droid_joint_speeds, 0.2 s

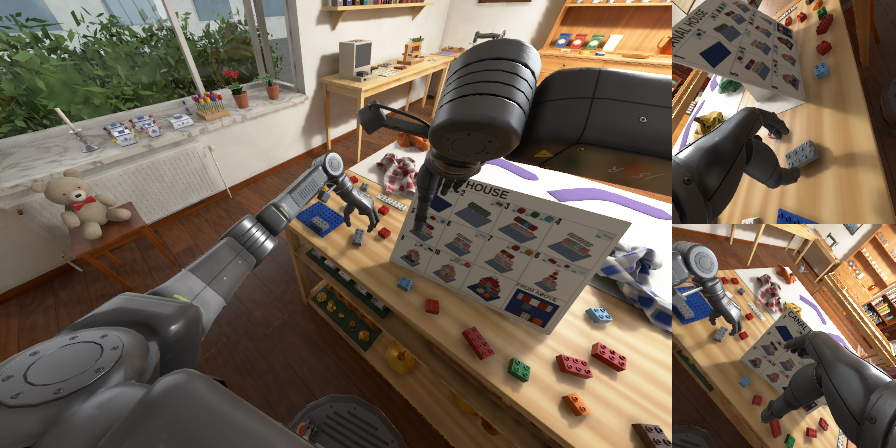R joints 114 15 -85 106 -104 95 -91, 437 25 331, 0 -1 -100, 100 0 0, 96, tips 15 -12 123, 21 106 124, 4 106 125, -13 107 122, -28 104 102. L joints 61 23 -36 52 78 -85 -68, 596 193 68, 0 0 -100, -16 99 0, 54, tips 15 -12 124, 24 -81 125, 6 -81 125, -10 -40 66, -21 -39 59. Torso joints 280. Base. Head 25 42. Camera 94 36 593, 64 31 -70, 42 -91 -2

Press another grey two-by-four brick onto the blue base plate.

[0.00, 0.00, 0.00, 0.00, 0.00, 0.00, 0.00, 0.00, 0.000, 0.000, 0.000, 0.000, 0.000, 0.000, 0.000, 0.000, 0.000, 0.000, 0.000, 0.000, 0.000, 0.000, 0.000, -0.05, -0.03, -0.01, -0.04, -0.03, 0.07, -0.08, 0.43, 0.000, 0.000, 0.000, 0.000, 0.000, 0.000, 0.000, 0.000, 0.000, 0.000, 0.000, 0.000, 0.000, 0.000, 0.000, 0.000, 0.000, 0.000, 0.00, 0.00, 0.00]
